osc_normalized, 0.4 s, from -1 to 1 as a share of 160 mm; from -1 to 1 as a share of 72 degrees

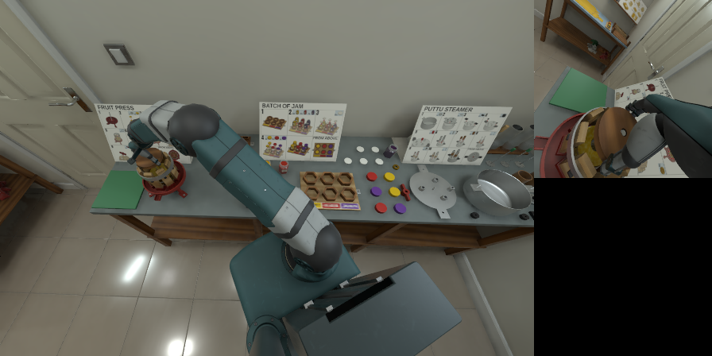R 663 377 231, 2 -5 -100, 82 57 -2, 96, tips 13 2 126, 22 117 119, 3 111 126. Base. Head -25 58. Camera 3 145 891, 48 -22 -85, -42 -91 0

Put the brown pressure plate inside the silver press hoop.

[0.002, 0.003, -0.102, 0.000, 0.000, 0.000, -0.72, 0.000, 0.000, 0.000, 0.000, 0.000, 0.000, 0.000, 0.000, 0.000, 0.000, 0.000, 0.000, 0.000, 0.000]
